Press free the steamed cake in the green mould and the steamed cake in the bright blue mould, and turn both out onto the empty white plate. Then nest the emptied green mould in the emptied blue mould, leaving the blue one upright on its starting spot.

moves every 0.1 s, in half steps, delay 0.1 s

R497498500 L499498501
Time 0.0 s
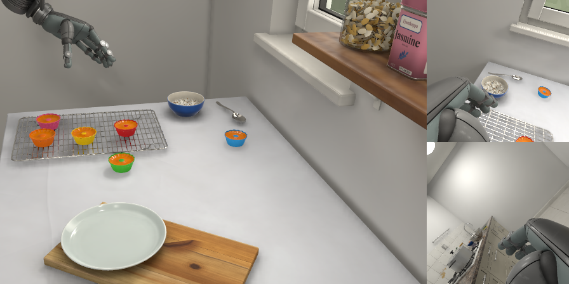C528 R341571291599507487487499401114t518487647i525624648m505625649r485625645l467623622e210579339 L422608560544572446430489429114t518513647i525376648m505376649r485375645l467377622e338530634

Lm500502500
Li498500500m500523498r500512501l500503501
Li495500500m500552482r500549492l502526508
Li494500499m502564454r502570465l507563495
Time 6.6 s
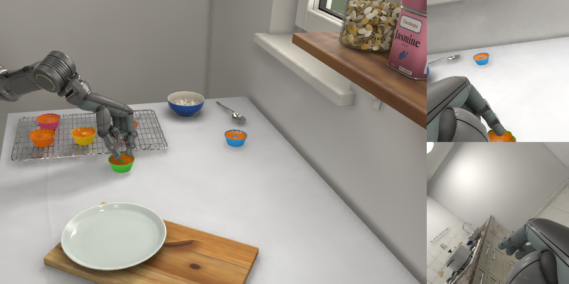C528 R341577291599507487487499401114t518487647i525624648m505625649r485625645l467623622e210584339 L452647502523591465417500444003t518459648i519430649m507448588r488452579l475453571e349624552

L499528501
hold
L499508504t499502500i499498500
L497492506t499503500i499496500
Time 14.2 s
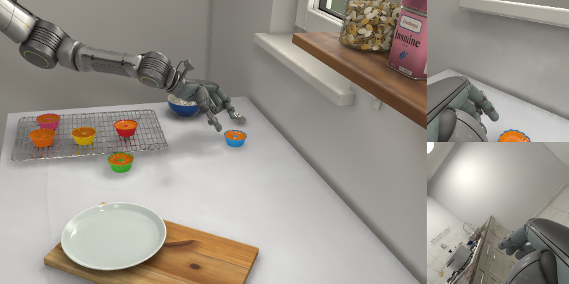C528 R341576291599507487487499401114t518487647i525624648m505625649r485625645l467623622e209584339 L516642548561573469453503412045t517488648i518400649m508448588r488452579l475453571e388600566

L487500502495492487500
hold
hold
hold
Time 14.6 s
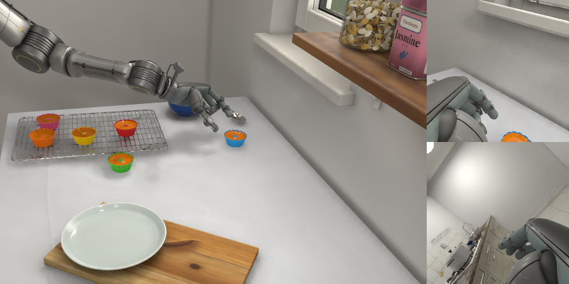C528 R341576291599507487487499401114t518487647i525624648m505625649r485625645l467623622e209584339 L514642548569566470458504409051t518492648i517398649m508448588r488452579l475453571e384603566

hold
L506508497
L515520492
L528536485
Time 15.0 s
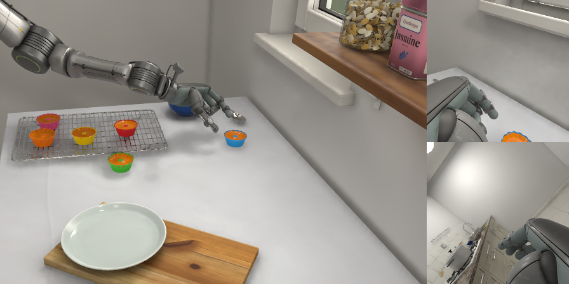C528 R341576291599507487487499401114t518487647i525624648m505625649r485625645l467623622e209584339 L514643548570565470458504409051t518492648i517398649m508448588r488452579l475453571e384603566

L536546481
L536546481
L530540484
L522530488
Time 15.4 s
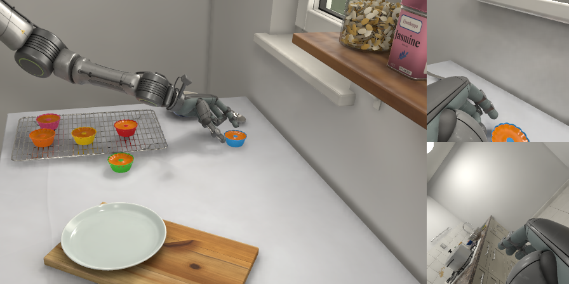C528 R341576291599507487487499401114t518487647i525624648m505625649r485625645l467623622e209584339 L520650545570565470458504409051t518492648i517398649m508448588r488452579l475453571e389603559

L515520492
L508510497
hold
hold
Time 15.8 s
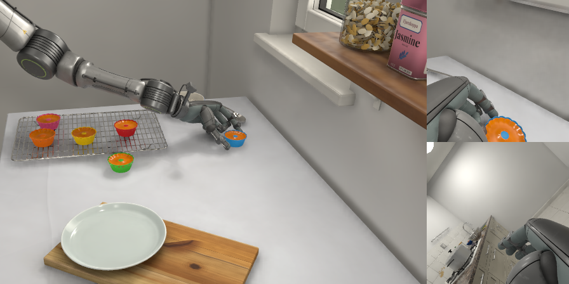C528 R341576291599507487487499401114t518487647i525624648m505625649r485625645l467623622e209584339 L523653544570565470458504409051t518492648i517398649m508448588r488452579l475453571e392602553

L499500501t500497500i500502500
Lt500494500i500506500
Lt500491500i500509500
Lt500489500i500510500
Lt501500500i500501500
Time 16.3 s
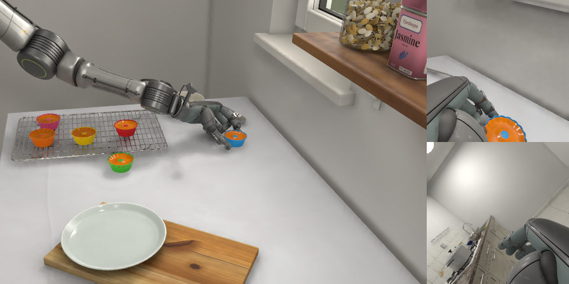C528 R341576291599507487487499401114t518487647i525624648m505625649r485625645l467623622e209584339 L523654544570566470458504409043t518486648i517403649m508448588r488452579l475453571e392602553

Lt501496500i501505500m500500498r500500498l500500499
Lt500501500i500502500m499500500r499500500l500500501
Lt500496500i500505500m500500501l500500501
Lt500499500i500501500m500500501r500500501
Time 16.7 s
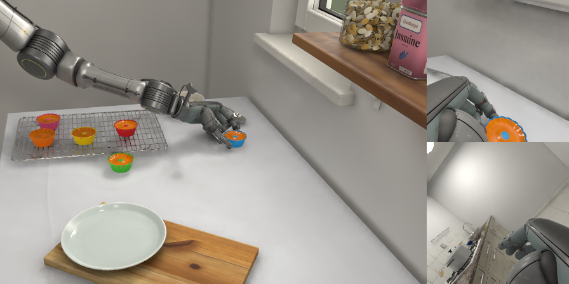C528 R341576291599507487487499401114t518487647i525624648m505625649r485625645l467623622e209584339 L523654544570566470458504409035t518482648i518409649m507448588r488452579l474453571e392602553

Lt500495499i500505499m500500498r500500498l500500498
Lt500494499i500506499m500500496r500500496l501500497
hold
Li501505500m500500496r500500496l501499497
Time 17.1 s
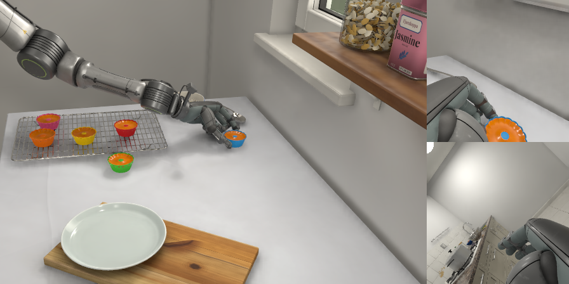C528 R341576291599507487487499401114t518487647i525624648m505625649r485625645l467623622e209584339 L523654544570566470458504409033t518480648i517411649m507448585r488452576l475453569e392602553

Lm500500496l501499497
Lm500500496r500500497
Lt500494500m500500497r500499497l500499497
hold
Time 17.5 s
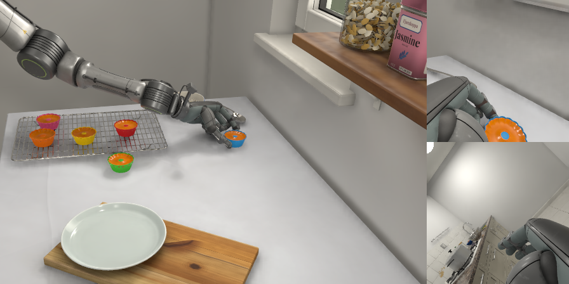C528 R341576291599507487487499401114t518487647i525624648m505625649r485625645l467623622e209584339 L523654544570566470458504409033t518480648i518411649m507448581r488452573l475452566e392602553

L499496501
L499488501
L497478500
L497462497i501506499m500499499r500499499
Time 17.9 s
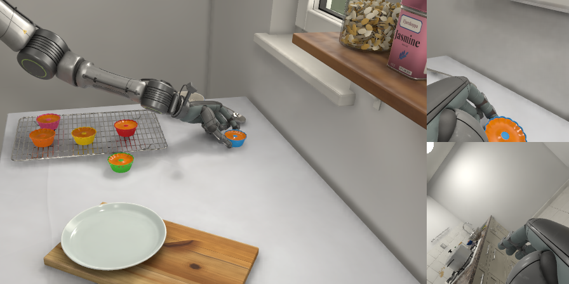C528 R341576291599507487487499401114t518487647i525624648m505625649r485625645l467623622e209584339 L523653544570566470458504409033t517480648i518410649m507448580r488451571l474451564e392602553

L492448490501502499500
L484442470506508497500
L472446442510514495500
L457456407515520495500
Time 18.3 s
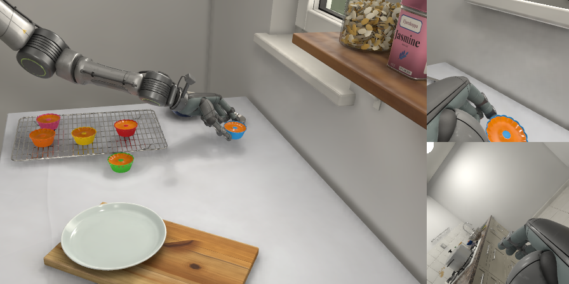C528 R341576291599507487487499401114t518487647i525624648m505625649r485625645l467623622e209584339 L522646541569565470456506410032t517479648i519412649m507447579r488451570l474452564e391602556

L445468382520524493500
L437472364521528492500t501495499i500505500
L432476360524530492500
L432476357524530492500
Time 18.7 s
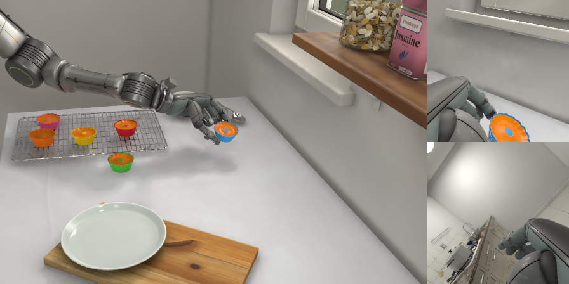C528 R341576291599507487487499401114t518487647i525624648m505625649r485625645l467623622e209584339 L513640523567567468445516418030t518478648i518413649m507447579r488451570l474452564e384609553

L432478357522532490500
L431480356524532489500t500494499i500506499
L432480357524534489500
L432482357528538487500
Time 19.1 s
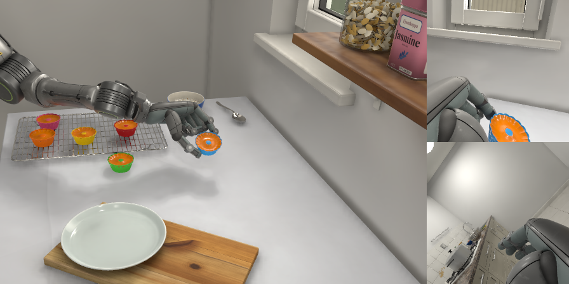C528 R341576291599507487487499401114t518487647i525624648m505625649r485625645l467623622e209584339 L502637500565568466433530432029t518477648i518413649m507447579r488451570l474452564e375616543

L432484357531544487500
L432490357535550486500
L432492357537552483500
L432492357537556480500
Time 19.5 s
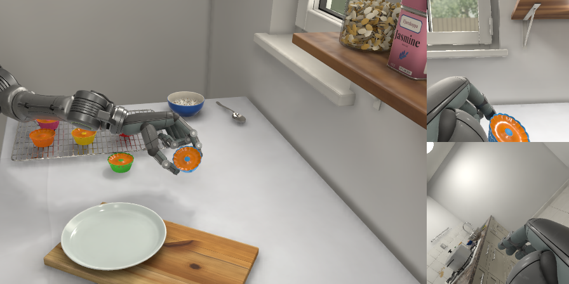C528 R341576291599507487487499401114t518487647i525624648m505625649r485625645l467623622e209584339 L491635476561570463422545456029t517477648i518413649m507447579r488451570l474452564e366622531

L432492357537556480500
L435492363534556480500t501495500m500500501
L439494368533554481500i501505500r500500501
L443496378529550483500l500500501
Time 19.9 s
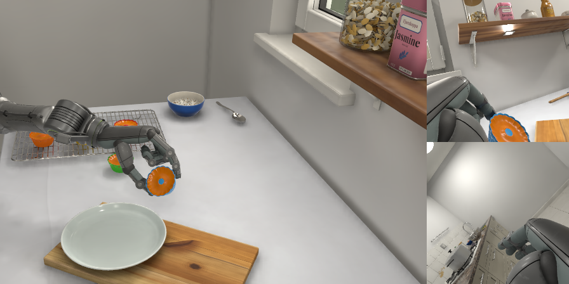C528 R341577291599507487487499401114t518487647i525624648m505625649r485625645l467623622e209584339 L480634453558572461420560491029t518478648i518414649m507447579r488451570l474452564e358625520

L445496385526548483500
L448500393526548483500t500495499i500504499m500501501
L454508404526546483500t500496499m500501502r500500502l501501502
L462516417525544485500t500496500i500503500m500501503
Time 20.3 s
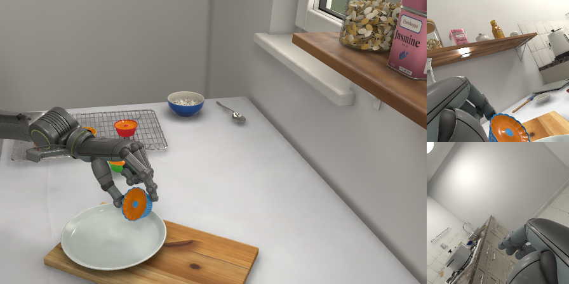C528 R341576291599507487487499401114t518487647i525624648m505625649r485625645l467623622e209584339 L471634434554573458428566522029t518478648i518413649m507448580r488451571l474452565e354625512

L468524431521540486500t500497500i500503500m500500503r500501503l501501502
L475524445516536488500t500496500m500500503l500501502
L481522461514528491500
L489514476508520494500m500500502r500500501
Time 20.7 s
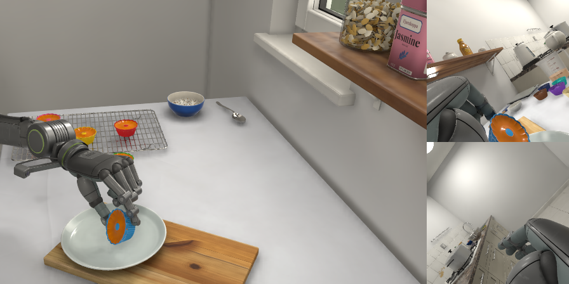C528 R341577291599507487487499401114t518487647i525624648m505625649r485625645l467623622e209584339 L466638423551574456440567544029t518478648i518413650m507448584r489452574l475453567e355624508

L494506489t500497500r500500502l501500501
hold
Li500503500m500500501
Ll500500501
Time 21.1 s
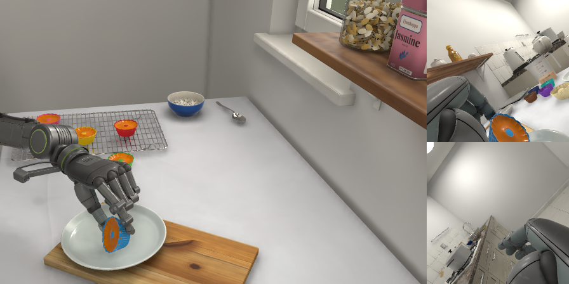C528 R341576291599507487487499401114t518487647i525624648m505625649r485625645l467623622e209584339 L464640420550574455445567550029t518478648i518413650m507449585r489452576l475453569e356623507

Lm500500502
hold
Lr500500501
Ll500500501
Li500502499m500499501r500500502
Lm500499502l500500501
Lt500496499
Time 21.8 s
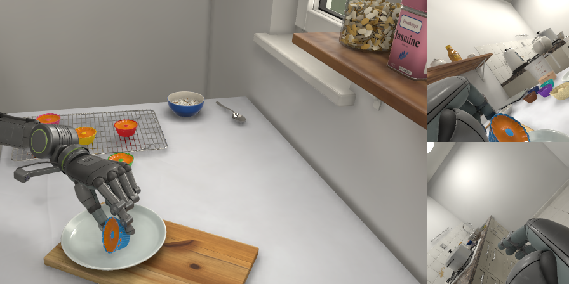C528 R341576291599507487487499401114t518487647i525624648m505625649r485625645l467623622e209584339 L464640420549574455445567550029t518478648i517413650m507449587r489452578l474453570e356623507

Lt500497499
Lt501494499i501506499m500500499r500500499l501500499
Lt501493499i501508499m500500496r500500496l501500497
Li501507499
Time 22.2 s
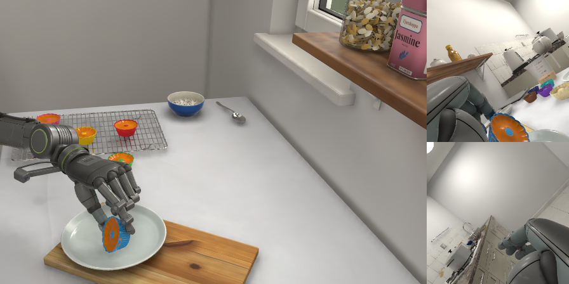C528 R341576291599507487487499401114t518487647i525624648m505625649r485625645l467623622e209584339 L464640420549574455445567550029t518477648i518412649m508448588r489452578l475453570e356623507

L499498501504502496500m500500496r500500496l500500497
L499500501514510488500m500500496r499500497l500500497
L500500500529518477500m500500496r499500497l500499497
L503500497547530467500
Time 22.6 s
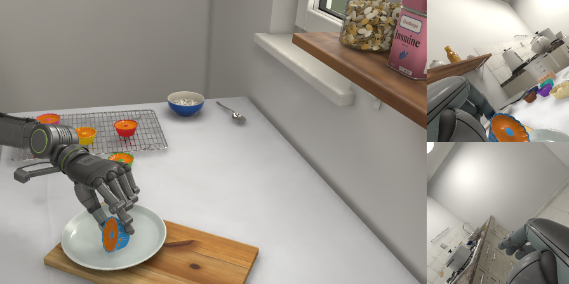C528 R341576291599507487487499401114t518487647i525624648m505625649r485625645l467623622e209584339 L464640420550574456447567552028t518477648i518413649m508448583r489452573l475453566e356623507

L503500494559538459500m500500498r500499498
L502500491572544457500
L502498491574546457500
L501498493571546454500
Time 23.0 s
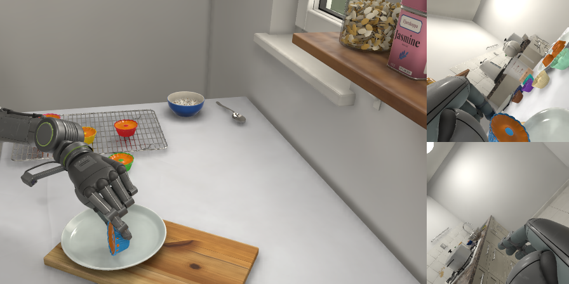C528 R341576291599507487487499401114t518487647i525624648m505625649r485625645l467623622e209584339 L465640420559574468471556578028t518477648i518413649m508448580r488451571l474452564e360622507

L497498497563542449500
L494498500548536441500
L490498502535532435500
L490500502528528431500
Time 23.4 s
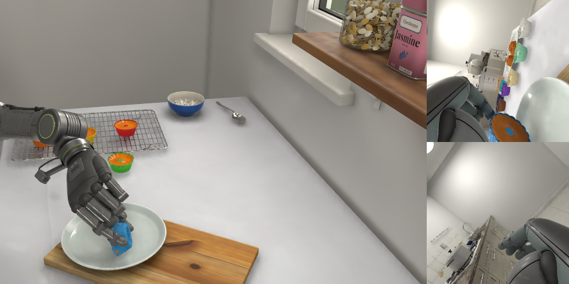C528 R341577291599507487487499401114t518487647i525624648m505625649r485625645l467623622e209584339 L466640419575562479507524597028t518477648i518413649m508448579r488451571l474452564e362621505

L490500502525524431500
L493500502524520435500
L493500505521514444500
L496500504516508458500
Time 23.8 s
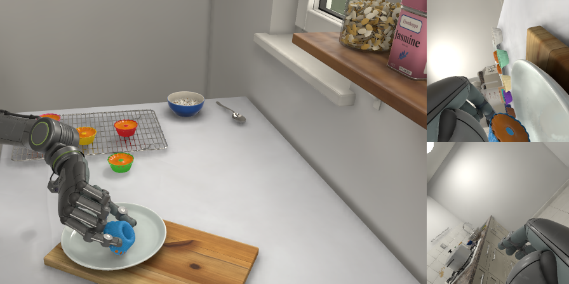C528 R341576291599507487487499401114t518487647i525624648m505625649r485625645l467623622e209584339 L465639419590535474526504596028t518477648i518413649m508448579r488451571l474452564e356623505

L497498503510504474500
hold
L499498501
hold
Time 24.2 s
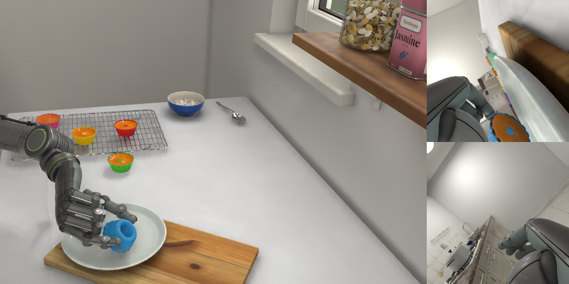C528 R341576291599507487487499401114t518487647i525624648m505625649r485625645l467623622e209584339 L465638419594523473528495596028t518477648i518413649m508448579r488451571l474452564e354624505

hold
hold
L494498503504502493500
L492498503506502484500
L483500504514504470500
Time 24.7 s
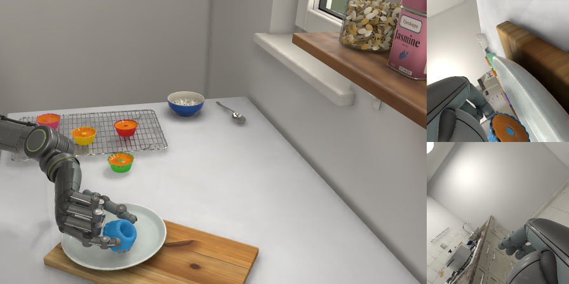C528 R341576291599507487487499401114t518487647i525624648m505625649r485625645l467623622e209584339 L465638419594521473529493596028t518477648i518413649m508448579r488451571l474452564e353624505

L480502504518504460500
L479502505518502460500
L483502504514502467500
L489500503509500478500
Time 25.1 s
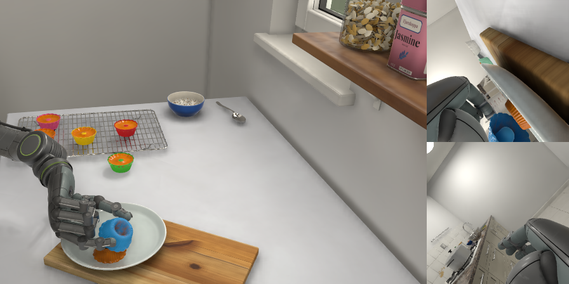C528 R341576291599507487487499401114t518487647i525624648m505625649r485625645l467623622e209584339 L462638419596504473528479594028t518477648i518413649m508448579r488451571l474452564e348625505

hold
hold
L499498501501500499500
L499498501
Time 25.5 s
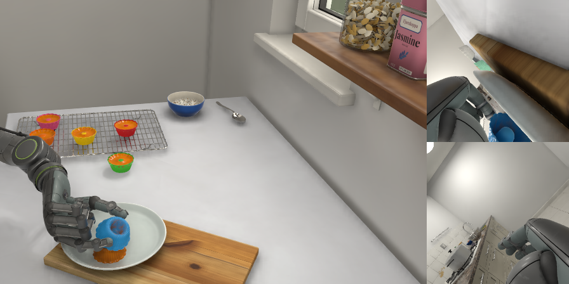C528 R341576291599507487487499401114t518487647i525624648m505625649r485625645l467623622e209584339 L461638419596498473526474593028t518477648i518413649m508448579r488451571l474452564e347625504

hold
L500496503500500503500
L500490506495500514500
L503482508490500529500
L506472514484498542500
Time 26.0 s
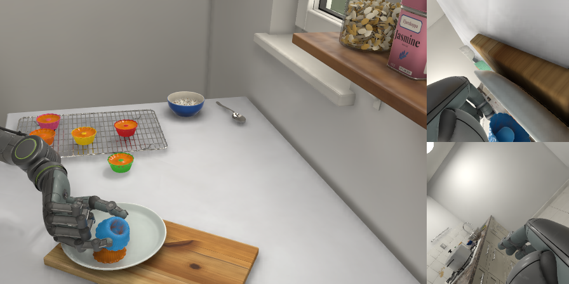C528 R341576291599507487487499401114t518487647i525624648m505625649r485625645l467623622e209584339 L461638419596500472527475593028t518477648i518413649m508448579r488451571l474452564e347625504

L508466518478496553500
L511462521474492558500
L517460529466488564500
L523460540461482567500
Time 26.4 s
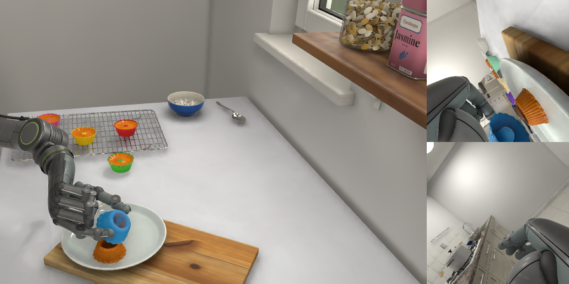C528 R341576291599507487487499401114t518487647i525624648m505625649r485625645l467623622e209584339 L462634421594522473530492595028t518477648i518413649m508448579r488451571l474452564e352625507

L533466562452474570500
L547474586445466569500
L554482604441460562500
L558490612442454555500
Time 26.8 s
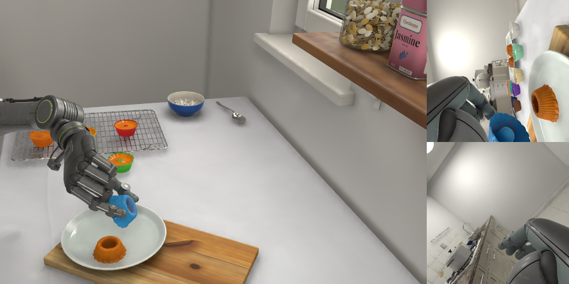C528 R341577291599507487487499401114t518487647i525624648m505625649r485625645l467623622e209584339 L467630429583550475514524596028t518477648i518413649m508448579r488451571l474452564e360623515

L556494613444452549500
L555496606450452543500
L552498601455454538500
L548500595459454536500
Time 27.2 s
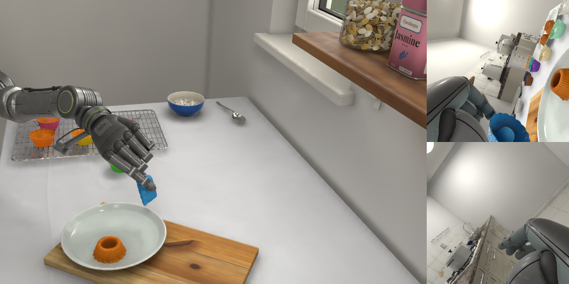C528 R341576291599507487487499401114t518487647i525624648m505625649r485625645l467623622e209584339 L476630447571566477480551584028t518477648i518413649m508448579r488451571l474452564e366622529

L545500593462454533500
L545500590463454531500
L545500590465452530500
L547500591466450529500
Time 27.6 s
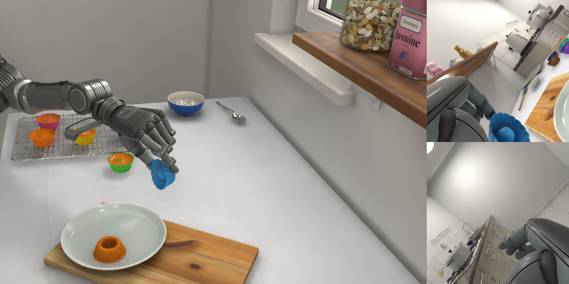C528 R341576291599507487487499401114t518487647i525624648m505625649r485625645l467623622e209584339 L483630462563575478450560563028t518477648i518413649m508448579r488451571l474452564e369620537

L548500595467448530500
L549500598467446530500
L555502606465440530500
L559504616465432530500
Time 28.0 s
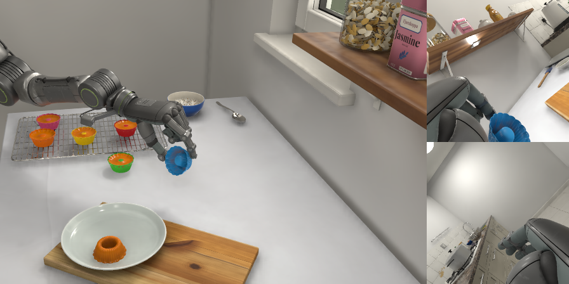C528 R341576291599507487487499401114t518487647i525624648m505625649r485625645l467623622e209584339 L491631478554582479424558530028t518477648i518413649m508448579r488451571l474452564e374617545

L563512627460426529500
L566520638457422523500
L568528645454420518500
L568534648453420514500
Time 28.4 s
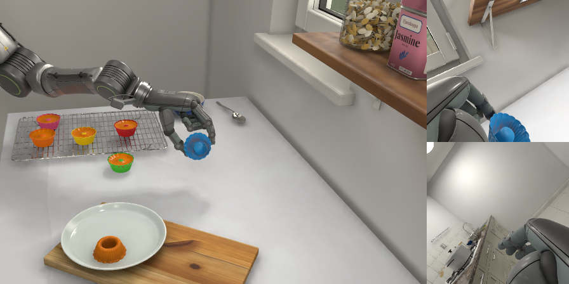C528 R341576291599507487487499401114t518487647i525624648m505625649r485625645l467623622e209584339 L500633495548585480412548492028t518477648i518413649m508448579r488451571l474452564e379613549

L569538650451420509500
L567542650449422508500
L566542647448424507500
L564544647448426507500
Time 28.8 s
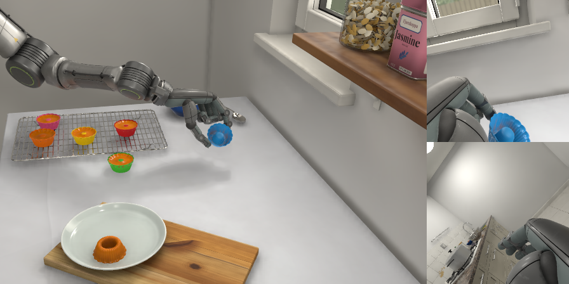C528 R341576291599507487487499401114t518487647i525624648m505625649r485625645l467623622e209584339 L513639521552582477426530439028t518477648i518413649m508448579r488451571l474452564e388605553

L556548632451434504500
L543554610458446502500
L526556575469464496500
L513554542478480491500
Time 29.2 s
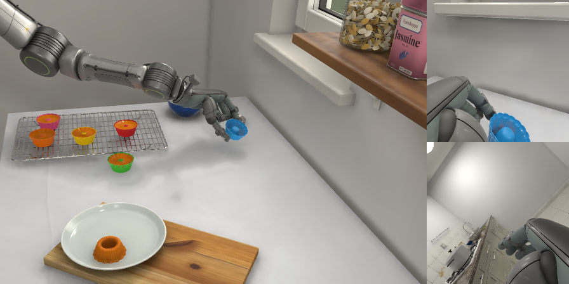C528 R341576291599507487487499401114t518487647i525624648m505625649r485625645l467623622e209584339 L522646539558578475449510415028t518477648i518413649m508448579r488451571l474452564e395600554

L501548520485490487500
L497534506491496483500r500499499l500499499
L496520502494498486500t500497500i500503500
L494510500t500501500i500499500r500501500l500500501
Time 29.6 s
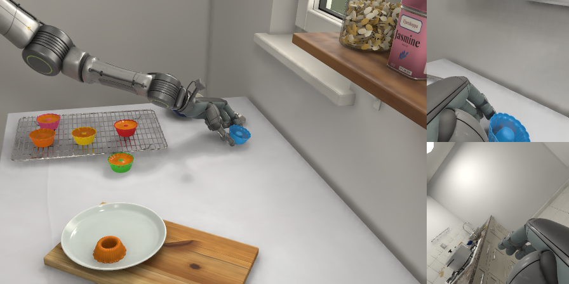C528 R341576291599507487487499401114t518487647i525624648m505625649r485625645l467623622e209584339 L525653545565571472457503410028t518477648i518413649m508448579r488451571l474452564e396599552

Lr500501501l500501501
Lt500501500
Lt500501500i500499500
Lt500502500i500498500
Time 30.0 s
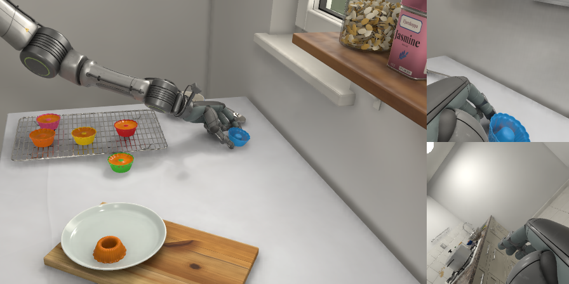C528 R341576291599507487487499401114t518487647i525624648m505625649r485625645l467623622e209584339 L524654545567568471457504410031t518478648i518412649m508448579r488452571l474452565e395600552

Lt500506500i500494500m500500501
L499498501t500509500i500491500m500500505r500500502l501500502
Lt500512500i500490500m500500507
Lt500513500i500491500m500500506r500500502
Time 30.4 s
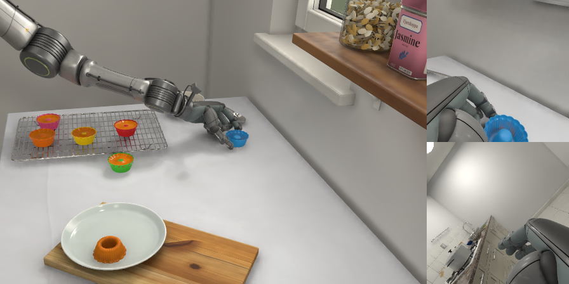C528 R341576291599507487487499401114t518487647i525624648m505625649r485625645l467623622e209584339 L524654544567568471457504410039t518484648i518406649m508448581r488452572l474453565e395600552

Lt500511499m500500504r500500502l500500502
Lr500500502
Lt499499500r500500502l500500502
Lt499495501r500500502l500500502
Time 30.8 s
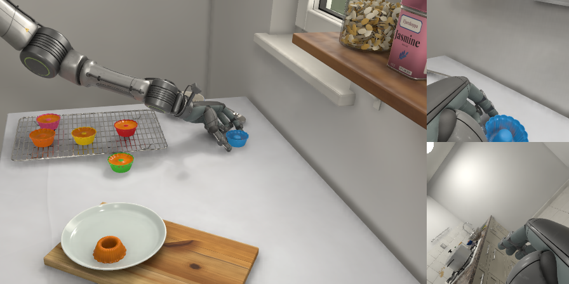C528 R341576291599507487487499401114t518487647i525624648m505625649r485625645l467623622e209584339 L524654545567568471457504410056t518497647i518397649m508448588r488452575l474453568e395600552

Lr500500502
Lt500496500r500500502l501500502
Lt500497500r500500502
Ll501501501
hold
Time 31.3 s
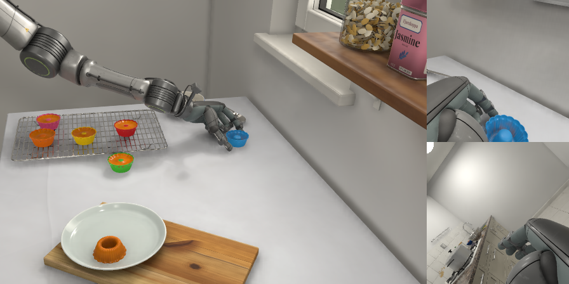C528 R341576291599507487487499401114t518487647i525624648m505625649r485625645l467623622e209584339 L524654545567568471457504410051t518491648i518397649m508448588r488452578l475453571e395600552

hold
L496490502
L490478502500500497500
L483458504498498496500t500501500
L472442501497498494500
L453432487498492496500
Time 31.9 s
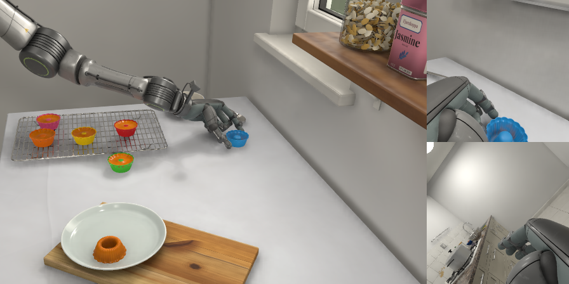C528 R341576291599507487487499401114t518487647i525624648m505625649r485625645l467623622e209584339 L523652545568568471458504409050t518491648i518397649m508448588r488452578l475454571e393601554

L429436471500486497500
L401444448501478501500
L381456429502472504500
L366468419503466506500
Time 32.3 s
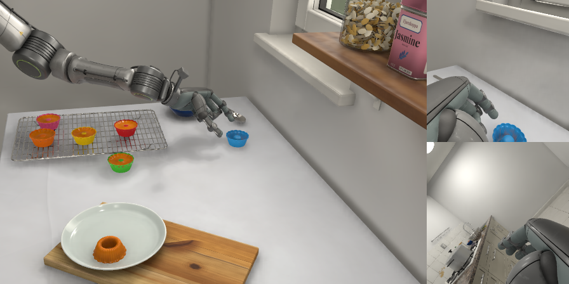C528 R341576291599507487487499401114t518487647i525624648m505625649r485625645l467623622e209584339 L514642541570567476464504407051t518492648i518397649m508448588r488452578l475454571e386605559

L357480413503464508500
L356488412503462508500
L356494412503462508500
L356496409502460507500
